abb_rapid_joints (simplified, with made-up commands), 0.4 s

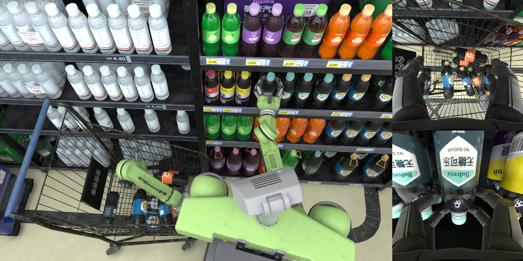R joints -37 -1 68 69 -23 -62 -47, 653 79 1223, 99 12 1, -12 99 0, 54, tips 19 -32 146, 18 37 146, -18 23 146, -18 -18 145. L joints 81 -19 68 77 89 -151 97, 245 582 912, 42 9 -90, 20 -98 0, 126, tips 18 73 147, 18 -73 147, -18 -73 147, -18 73 147. Torso joints 644. Base. Camera -250 86 2432, 43 17 -88, 27 -96 -5
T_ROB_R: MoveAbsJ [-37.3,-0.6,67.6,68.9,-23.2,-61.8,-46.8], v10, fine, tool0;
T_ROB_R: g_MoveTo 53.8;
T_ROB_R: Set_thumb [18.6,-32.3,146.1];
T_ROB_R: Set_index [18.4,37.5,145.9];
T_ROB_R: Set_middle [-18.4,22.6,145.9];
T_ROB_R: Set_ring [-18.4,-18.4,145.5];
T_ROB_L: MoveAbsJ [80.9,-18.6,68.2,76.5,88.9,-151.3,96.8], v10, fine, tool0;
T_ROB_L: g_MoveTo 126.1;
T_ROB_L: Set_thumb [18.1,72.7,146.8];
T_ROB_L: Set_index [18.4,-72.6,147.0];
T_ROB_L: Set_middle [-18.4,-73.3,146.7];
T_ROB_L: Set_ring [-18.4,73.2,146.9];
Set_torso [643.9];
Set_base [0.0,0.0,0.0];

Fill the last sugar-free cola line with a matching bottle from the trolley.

T_ROB_R: MoveAbsJ [-37.4,-0.8,67.6,69.0,-23.3,-61.8,-46.7], v10, fine, tool0;
T_ROB_R: g_MoveTo 51.6;
T_ROB_R: Set_thumb [18.7,-33.6,146.1];
T_ROB_R: Set_index [18.4,38.5,145.9];
T_ROB_R: Set_middle [-18.4,23.6,146.0];
T_ROB_R: Set_ring [-18.4,-19.7,145.6];
T_ROB_L: MoveAbsJ [81.0,-18.6,68.2,76.5,89.0,-151.3,96.8], v10, fine, tool0;
T_ROB_L: Set_thumb [18.2,73.4,146.6];
T_ROB_L: Set_index [18.4,-73.0,147.2];
T_ROB_L: Set_middle [-18.4,-73.2,146.8];
T_ROB_L: Set_ring [-18.4,72.9,146.1];
Set_base [-0.1,0.0,0.0];
